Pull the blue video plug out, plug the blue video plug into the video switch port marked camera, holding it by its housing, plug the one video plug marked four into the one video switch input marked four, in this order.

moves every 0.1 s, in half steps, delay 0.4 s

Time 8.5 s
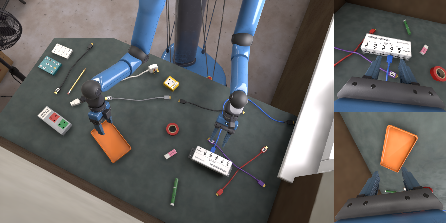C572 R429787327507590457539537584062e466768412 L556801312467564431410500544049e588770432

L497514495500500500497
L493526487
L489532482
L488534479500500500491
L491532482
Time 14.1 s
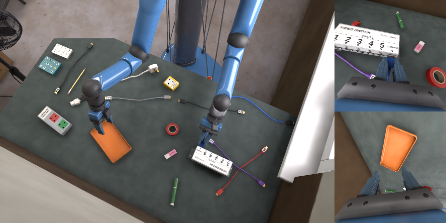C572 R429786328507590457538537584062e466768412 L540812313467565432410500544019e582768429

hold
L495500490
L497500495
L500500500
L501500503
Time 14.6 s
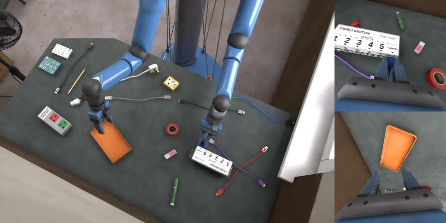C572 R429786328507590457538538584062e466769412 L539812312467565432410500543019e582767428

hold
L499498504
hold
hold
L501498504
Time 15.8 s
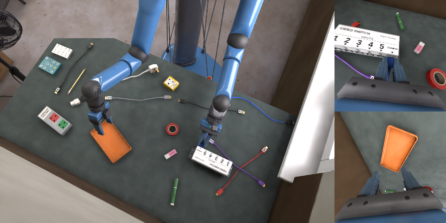C572 R429787327507590457539537584062e465768412 L539812312467564431410500543019e582768429

hold
hold
hold
hold
R500500500500500500497
R490502505499504497500 L503488505
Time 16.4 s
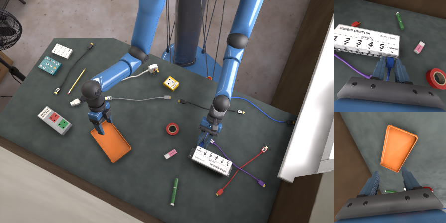C572 R429787327507590457539537584062e465769412 L539812312467564431410500543035e582768429

R476506509497512495500 L507474513
R459510518496520492500 L512456521
R442514526497528491500 L516442528
R427520533495536488500 L537438535500498500500
R418522541493540487496 L565446541500494500503
R416522547492542487500 L583462543500490500500
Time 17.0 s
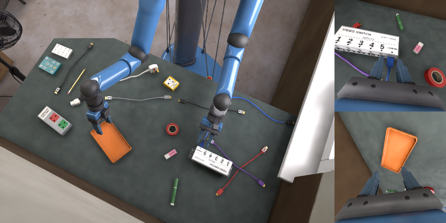C572 R426787328507590456543537582062e465769413 L540810314467564431410500543036e583769431

R417522551492544485500 L594474542500486500504
R420522554492542485500 L596482543500484500500
R421522557490542486497 L596486543500484500500
R424522560490542486500 L598486541500486500500
R427524565490542486500 L598484541500486500503
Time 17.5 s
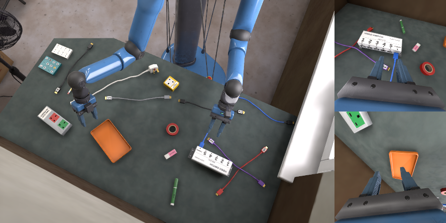C572 R406793338501586450572534560055e460770419 L554795324470564430408500539036e588774441

R430522568490544486500 L598484541500484500500
R432522571490544486497 L600486542500484500500
R435520574490542486500 L600486542500484500500
R438522577490542486500 L598486541500484500503
R444520579489540488500 L598484541501484498500
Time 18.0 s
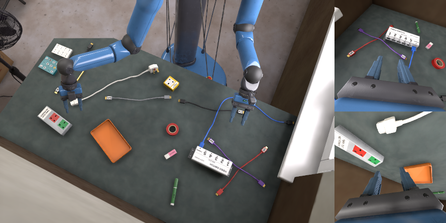C572 R384799355492582443594526523052e456770427 L580790335480564426403500526043e594778455

R449520576488538490497 L598486543503484499500
R457518570488536490500 L600486542500484500500
R466516561490530491500 L600484542500486500503
R474512549494524494500 L596486541500486500500
R480508538495518496500 L589486538500486500500
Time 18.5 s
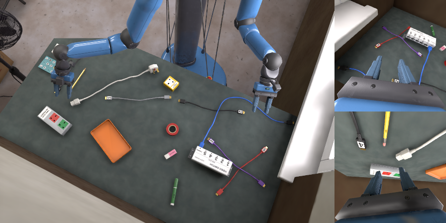C572 R367805376479578441597513481049e454771436 L608786347491564424401500512046e597779464

R487506529497514497500 L574488532501488498500
R489504522497510497500 L555490524501490498500
R493502515499506497500 L532496512
R496500505
L502500501
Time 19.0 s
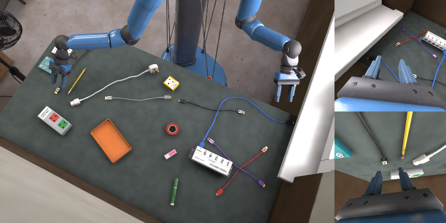C572 R358809391469574441590503456046e454772441 L634782359501564423400499498049e598779466

L500500500
hold
hold
hold
hold
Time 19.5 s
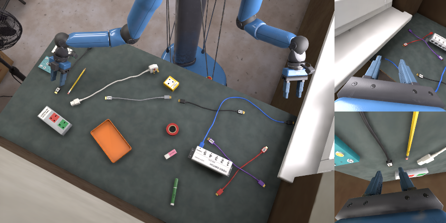C572 R356810395467574442587500451046e454772442 L641780362504564423400500494049e599779466

hold
R498500499 L498500499
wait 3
R497510495500500500497
R495522490500500500494
R492530485
R490530484500502500491
R492526487
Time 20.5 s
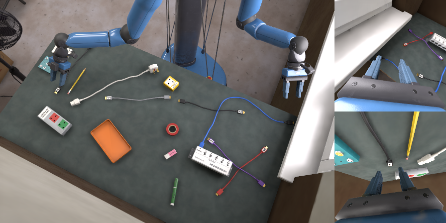C572 R356810394467574442587500451046e454772441 L641781362505564423400500494049e599779466

R495520490
R496514492
R497510495
hold
hold
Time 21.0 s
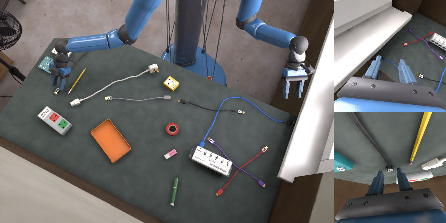C572 R353818391467574442587500450037e452771440 L641781362505564423400500494049e599779466

R500500500500500500463
R500500500
hold
hold
hold
hold
